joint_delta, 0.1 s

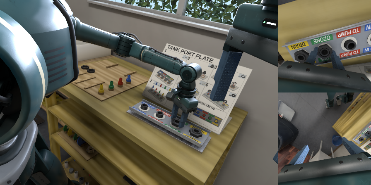R joints -17 132 36 106 -49 89 -144, 383 -290 1226, 0 0 -100, 0 100 0, 110. L joints 72 24 -81 74 73 -87 63, 538 121 908, 0 0 -100, -23 97 0, 43. Torso joints 450. Base. Camera 198 -449 1341, 24 85 -46, 97 -20 13

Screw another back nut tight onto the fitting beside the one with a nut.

L511502482500514510223492 B500500500
